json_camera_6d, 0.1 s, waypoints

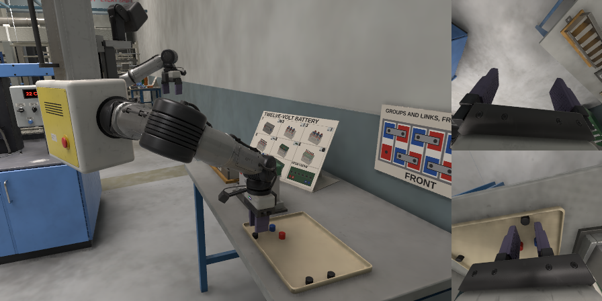R 95 211 836, 2 96 27, -32 -25 92, 29. L -278 -305 1512, 3 96 27, 74 16 -66, 94. Base. Camera 477, -3 -96 -27
{"right": {"position": [0.095, 0.211, 0.836], "rotation": [-0.949, 0.105, -0.299, -0.316, -0.251, 0.915], "gripper": 0.029}, "left": {"position": [-0.278, -0.305, 1.512], "rotation": [0.677, -0.218, 0.703, 0.736, 0.165, -0.657], "gripper": 0.094}, "base": [0.000, 0.000, 0.000]}

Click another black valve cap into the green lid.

{"right": {"position": [0.095, 0.214, 0.836], "rotation": [-0.949, 0.107, -0.297, -0.315, -0.251, 0.915], "gripper": 0.029}, "left": {"position": [-0.277, -0.305, 1.512], "rotation": [0.677, -0.218, 0.703, 0.736, 0.164, -0.657], "gripper": 0.094}, "base": [0.000, 0.000, -0.001]}
